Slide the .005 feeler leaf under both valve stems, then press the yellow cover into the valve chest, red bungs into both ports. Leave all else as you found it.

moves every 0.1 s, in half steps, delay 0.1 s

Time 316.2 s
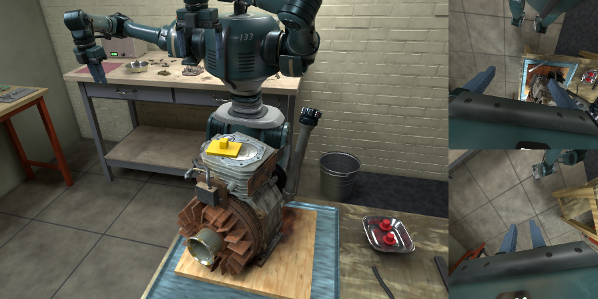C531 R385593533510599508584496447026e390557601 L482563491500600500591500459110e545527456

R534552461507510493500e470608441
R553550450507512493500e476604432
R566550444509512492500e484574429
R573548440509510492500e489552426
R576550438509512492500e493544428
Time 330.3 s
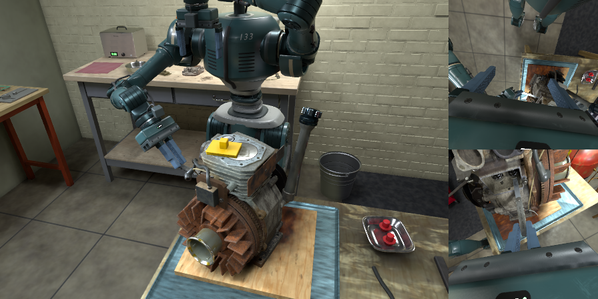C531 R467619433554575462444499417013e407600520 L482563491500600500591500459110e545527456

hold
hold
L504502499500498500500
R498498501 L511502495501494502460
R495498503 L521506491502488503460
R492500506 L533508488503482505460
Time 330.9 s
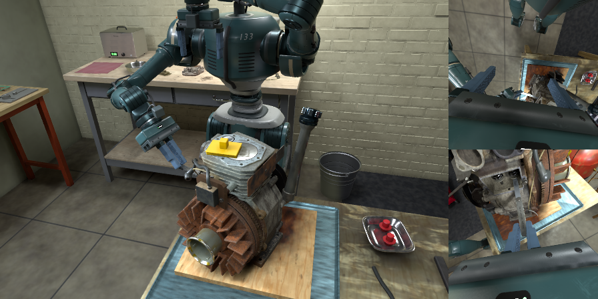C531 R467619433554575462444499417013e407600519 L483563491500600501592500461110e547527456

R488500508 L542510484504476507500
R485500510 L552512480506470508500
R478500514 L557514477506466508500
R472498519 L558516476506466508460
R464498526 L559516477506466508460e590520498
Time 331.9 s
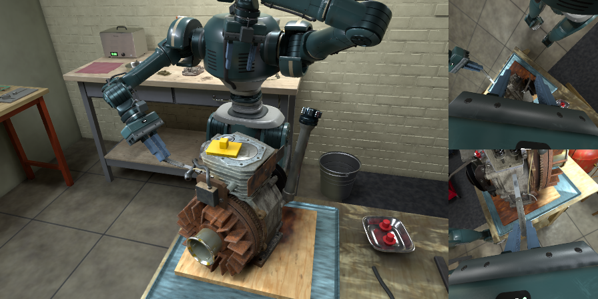C531 R454621445556575464447499415013e398601533 L511571480482598505597517517046e589539453

R503542565500468500500 L560514475506466508500
R513550563500466500500 L560514475506466508500
R526554547502464499500 L560516475506466508500
R538554528502462499500 L560516475507466507500
R550556503500462500500 L559514473507466507500
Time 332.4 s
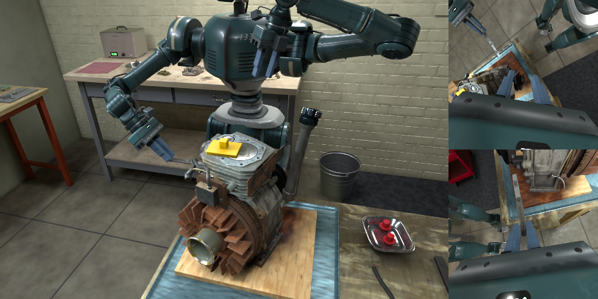C531 R455632461564575482474499403013e396605541 L527575473472596503585523548036e612550462

R561556484500464500500 L559514473506466508500
R568556469500464500500 L558514476506466508500
R573558461498462501500 L557514477506468508500
R573558459498464501500 L546512479504474507500
R569556459498466501500 L535508484503480505500
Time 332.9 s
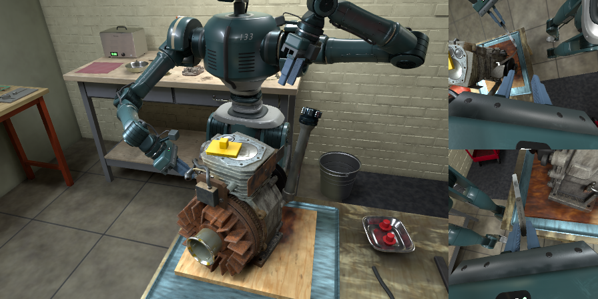C531 R472648456567574506510499401013e411611524 L543579466464593499563526573036e629562479

R559552463498470501500 L524504489502486503500
R549546470498476501500 L514504493501492502500
R533538478498484501500 L505502497500496500500
R522532486498492501500 L502500499
R509522492500496500500
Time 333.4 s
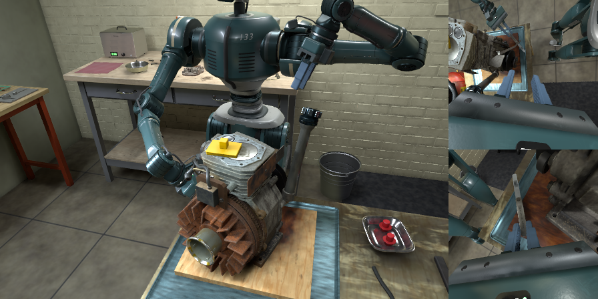C531 R487661447563575523535499406013e433609507 L549580463461592496553526581036e633566486

R504514495
R502508499
R500506500
hold
hold
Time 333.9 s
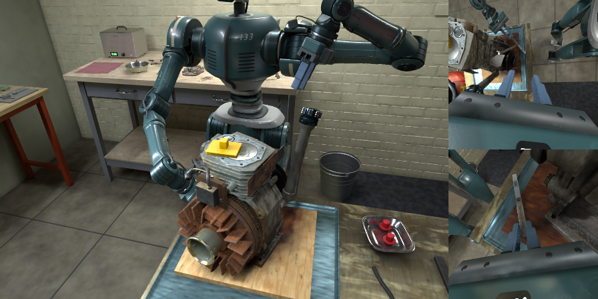C531 R489665446562575524537499407013e438609505 L549580463461592496553526581036e633566486

hold
R500500500500500500516
hold
hold
hold
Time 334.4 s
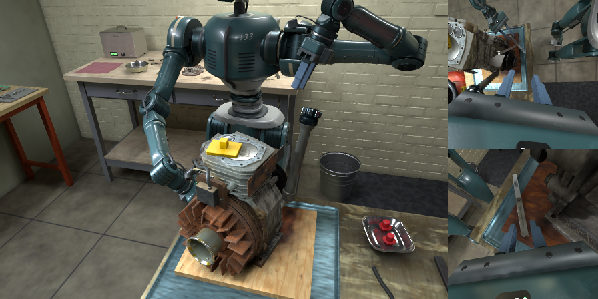C531 R489665446562575524537499407029e438609505 L549580463461592496553526581036e633566486

R500498500 L502502499500498500500
R499494498 L507506496501496502500
R496486498 L512516490502490503500
R494478499498500501500 L521524481503484505500
R490470499495498503500 L530534473503476505500
R487464499493494507500 L540544466504470507500e520530559
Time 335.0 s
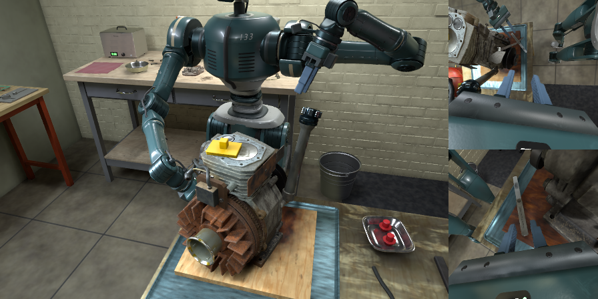C531 R488662446562575524537499407029e436608505 L552583461460591495547526585036e635568490

R486462500489492512500 L547550462506466508500e516530561
R484462501484490515500 L549552458507464510500e515526562
R481462500479486519500 L549554458507464510500e510516558
R481460500477484520500 L549554458504464509500e506512553
R483454499476484521515 L549554458504464509500e505510547
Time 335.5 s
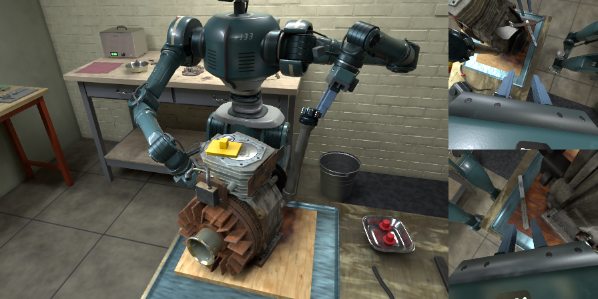C531 R484652446550585518545492411029e428604506 L564597450455588486516523596036e639574506

R484448498477484523500 L551554457506464508500e504510538
R487436494477484523500 L550554455506464508500e503506529
R487426492477484523500 L551556454507464510500
R488418489477484523500 L556558454507464510500
R488412486476484521500 L559560451506464508500
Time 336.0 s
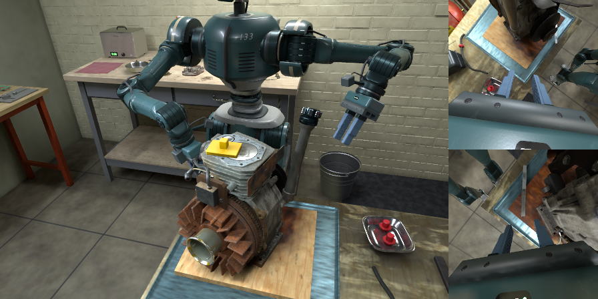C531 R480636445529596503561484422044e421594505 L577612438454585476481517597036e640576516

R490408485476484521500 L559564451506464508500e501506504
R490406485477484523500 L561564450506464508500
R492406484477482523500e504446488 L560564449507464510500
R492408484477482523500 L560566449505462511500
R493410483477484523500 L556564451504464509500
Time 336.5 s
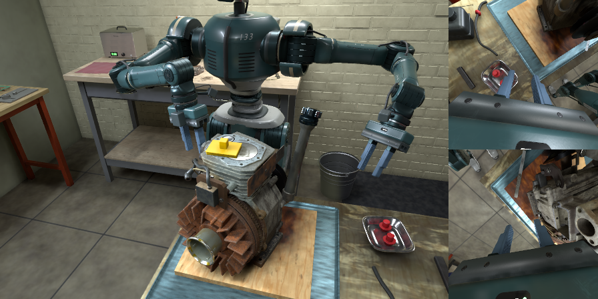C531 R477611441509598483575482437044e420578501 L594630425456583466448508585036e640576515

R499412477477484523500 L551564457504470507500
R508422466476484521500 L539562465504476507500e496502469
R520434453476484521500 L529560471503482505500e495502467
R531446441476484521500 L516552480501488502500e495504470
R542458429475484524500 L505542489500494500500e495500474
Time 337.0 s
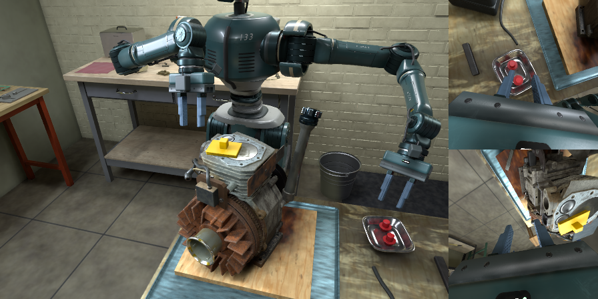C531 R478588433493592462587487453044e425562498 L606647414461582458428500569036e639576507

R550466424475484524500 L500530493e497492481
R553472424476486521500 L498520497e498486482
R549480429478488517500 L497510499
R542490441483490514500
R533500456488492510500
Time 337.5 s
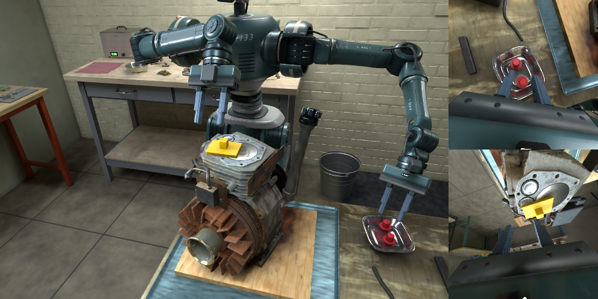C531 R491579414482579442594497467044e444554493 L606655412462582457426500567036e638574501

R525508472492494506500
R513512484
R507512493
R503508498
hold
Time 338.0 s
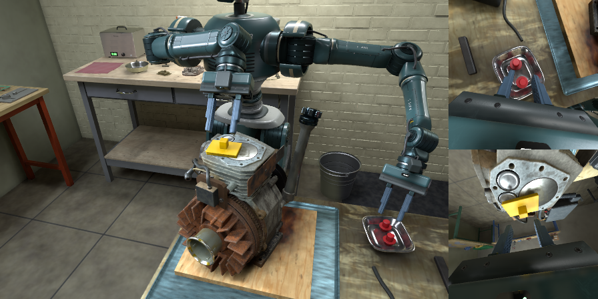C531 R496581407481575436596500471044e452555491 L606655412462582457426500567036e638574501

hold
hold
R502504499 L500504500
R502508499 L499506503
R503516498 L501512504e499490496
R503522498 L500518507
